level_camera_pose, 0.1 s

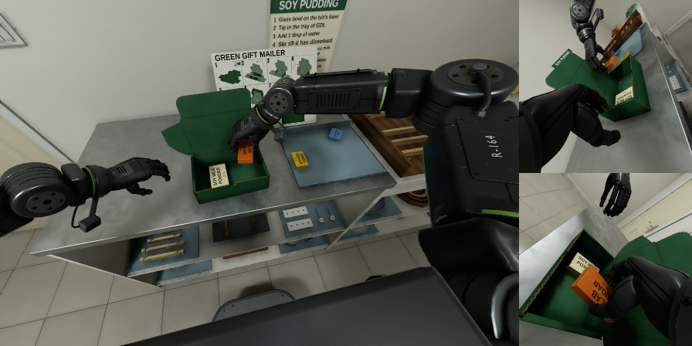R -43 399 405, 0 98 17, -100 1 -4, 40, tips 13 12 105, 18 64 105, 3 64 105, -10 64 102, -23 59 92. L -264 395 270, 7 95 31, -72 26 -64, 40, tips 13 -13 104, 18 -65 105, 3 -65 105, -10 -66 102, -23 -67 92. Base. Head -12 52. Camera 533, 0 79 61, 100 0 0
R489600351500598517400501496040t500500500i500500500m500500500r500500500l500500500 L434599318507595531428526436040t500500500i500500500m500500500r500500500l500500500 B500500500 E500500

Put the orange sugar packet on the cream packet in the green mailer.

R469605346496598517403500476025t501519497i500490498m500492498r500497500 L434599318507595531428527436040
